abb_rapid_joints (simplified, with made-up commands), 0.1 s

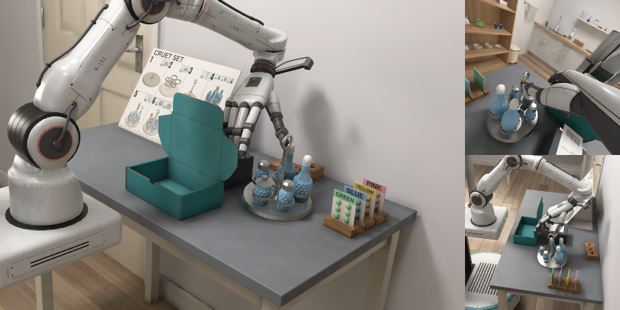R joints 8 33 79 -74 133 113, 541 -193 938, -5 -21 -98, -96 -26 10, 50, tips 96 88 151, 27 179 159, 4 140 180, -19 96 165, -34 70 131. Torso joints 426. Base. Camera -477 -986 1388, 71 62 -35, 67 -73 8
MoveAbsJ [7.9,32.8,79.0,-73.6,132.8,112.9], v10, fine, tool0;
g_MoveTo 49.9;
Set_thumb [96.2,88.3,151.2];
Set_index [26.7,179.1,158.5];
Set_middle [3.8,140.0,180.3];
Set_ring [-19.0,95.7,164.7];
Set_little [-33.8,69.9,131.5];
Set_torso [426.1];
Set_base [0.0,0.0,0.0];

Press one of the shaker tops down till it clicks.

MoveAbsJ [8.1,32.5,79.1,-73.8,132.9,113.1], v30, fine, tool0;
g_MoveTo 40.6;
Set_thumb [81.4,147.4,103.7];
Set_index [35.3,200.9,140.2];
Set_middle [6.6,217.1,145.8];
Set_ring [-24.2,198.3,146.0];
Set_little [-60.2,168.1,127.1];
